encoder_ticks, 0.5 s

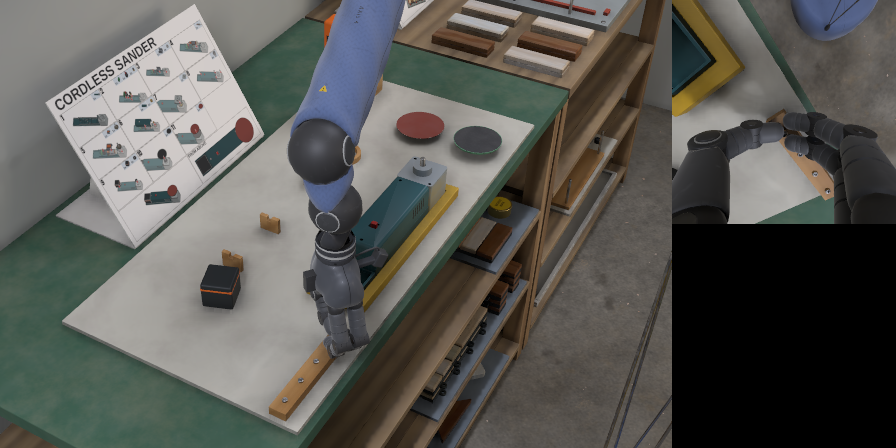R joints 79 10 -111 93 -67 -13 49, 653 99 35, 0 0 -100, -56 83 0, 0, tips 0 -12 159, 15 8 159, -15 12 161. Torso joints 927. Base. Camera 438 1167 1158, 15 -76 -63, -98 -19 0
2945,2156,783,3106,1281,1905,2609,0,0,-12,159,15,8,159,-15,12,161,927,0,0,2048

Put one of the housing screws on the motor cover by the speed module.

3028,2187,778,3163,1230,2015,2636,0,0,-11,158,15,8,159,-15,7,159,926,0,0,2048
